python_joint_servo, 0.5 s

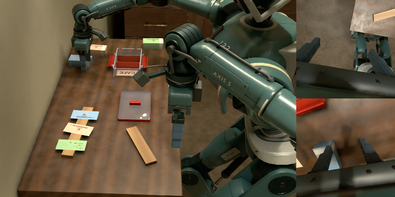R joints 96 31 -112 57 -75 78 -156, 603 -277 43, 0 0 -100, 1 100 0, 63. L joints 29 116 6 129 132 -102 38, 239 341 282, 0 0 -100, 0 -100 0, 110. Torso joints 331. Base. Camera 256 1009 849, 6 -80 -60, -100 -9 1
right.servo_j([1.681, 0.546, -1.948, 0.992, -1.316, 1.356, -2.730])
right.gripper.move(0.063)
left.servo_j([0.513, 2.021, 0.105, 2.247, 2.301, -1.779, 0.659])
left.gripper.move(0.110)
torso.move(0.331)
base.move(0.000, 0.000, 0.000)

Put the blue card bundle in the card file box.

right.servo_j([1.745, 0.750, -1.936, 1.208, -1.470, 1.104, -2.716])
left.servo_j([0.513, 2.021, 0.104, 2.245, 2.301, -1.780, 0.658])
